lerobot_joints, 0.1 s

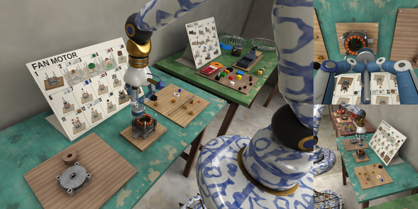R joints -39 23 -21 106 11 52 -57, 464 169 161, 0 1 -100, 34 94 1, 2, tips 0 -8 132, 9 5 132, -8 5 132. Torso joints 511. Base. Camera 65 449 542, 58 -54 -62, -63 -77 8
{"j1.pos": -39.5, "j2.pos": 22.9, "j3.pos": -20.9, "j4.pos": 106.1, "j5.pos": 10.6, "j6.pos": 52.4, "j7.pos": -56.6, "grip.pos": 2, "thumb_x.pos": 0.0, "thumb_y.pos": -8.2, "thumb_z.pos": 132.4, "index_x.pos": 8.7, "index_y.pos": 5.1, "index_z.pos": 132.0, "middle_x.pos": -7.7, "middle_y.pos": 4.8, "middle_z.pos": 132.1, "t1.pos": 510.9, "forward.pos": 0.0, "left.pos": 0.0, "turn_left.pos": 0.0}

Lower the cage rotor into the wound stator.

{"j1.pos": -36.8, "j2.pos": 22.7, "j3.pos": -21.0, "j4.pos": 109.7, "j5.pos": 10.7, "j6.pos": 49.3, "j7.pos": -60.0, "grip.pos": 1, "thumb_x.pos": 0.0, "thumb_y.pos": 5.0, "thumb_z.pos": 121.8, "index_x.pos": -8.9, "index_y.pos": -4.9, "index_z.pos": 116.5, "middle_x.pos": 9.6, "middle_y.pos": -5.4, "middle_z.pos": 115.7, "t1.pos": 511.1, "forward.pos": -0.1, "left.pos": 0.0, "turn_left.pos": 0.0}
